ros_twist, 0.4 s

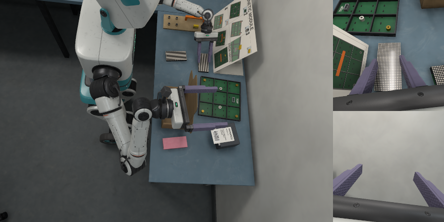R 452 -333 525, 99 13 -7, 14 -98 16, 128. L 553 160 31, 10 -67 -74, -99 -14 0, 54. Base. Camera 194 -623 1259, 10 34 -94, 99 2 12

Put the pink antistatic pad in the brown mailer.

right_twist: {linear: {x: 0.000, y: 0.000, z: 0.000}, angular: {x: 0.00, y: 0.00, z: 0.00}}
right_gripper: {position: 0.128}
left_twist: {linear: {x: 0.001, y: -0.006, z: 0.025}, angular: {x: 0.00, y: 0.00, z: 0.00}}
left_gripper: {position: 0.090}
cmd_vel: {linear: {x: 0.000, y: 0.000}, angular: {z: 0.000}}
